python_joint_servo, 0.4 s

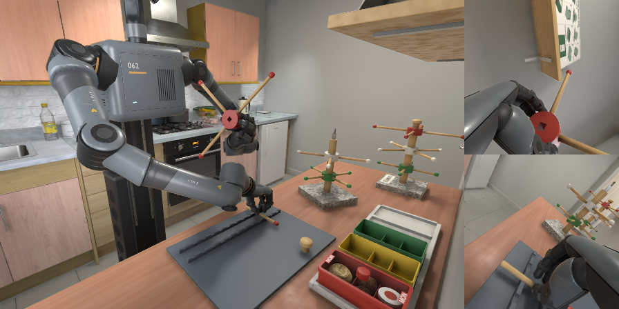R joints 47 19 -77 62 -79 26 122, 467 161 41, 3 19 -98, 15 97 19, 7, tips 17 36 122, 25 60 124, 6 61 123, -13 40 66. L joints -3 54 -34 115 -139 -42 -73, 423 73 365, 9 -83 55, -98 -17 -10, 46, tips 17 -14 123, 26 -76 125, 6 -76 124, -14 -43 56. Torso joints 832. Base. Camera 873 -457 474, -62 72 -30, 76 65 0
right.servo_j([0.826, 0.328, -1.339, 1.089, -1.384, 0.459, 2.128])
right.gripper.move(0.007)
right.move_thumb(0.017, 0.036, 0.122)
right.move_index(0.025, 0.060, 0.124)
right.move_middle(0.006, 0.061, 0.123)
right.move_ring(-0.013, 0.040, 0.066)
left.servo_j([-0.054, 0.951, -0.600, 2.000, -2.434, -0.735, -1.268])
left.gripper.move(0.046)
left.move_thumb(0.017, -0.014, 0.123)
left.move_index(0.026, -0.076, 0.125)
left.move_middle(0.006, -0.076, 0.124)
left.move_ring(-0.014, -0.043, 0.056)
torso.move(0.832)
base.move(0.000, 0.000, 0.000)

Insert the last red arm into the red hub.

right.servo_j([0.809, 0.315, -1.333, 1.066, -1.374, 0.457, 2.094])
right.gripper.move(0.013)
right.move_thumb(0.016, 0.032, 0.124)
right.move_index(0.025, 0.062, 0.124)
right.move_middle(0.006, 0.062, 0.124)
right.move_ring(-0.013, 0.040, 0.067)
left.gripper.move(0.031)
left.move_thumb(0.022, -0.056, 0.110)
left.move_index(0.025, -0.056, 0.119)
left.move_middle(0.005, -0.056, 0.118)
left.move_ring(-0.013, -0.043, 0.056)
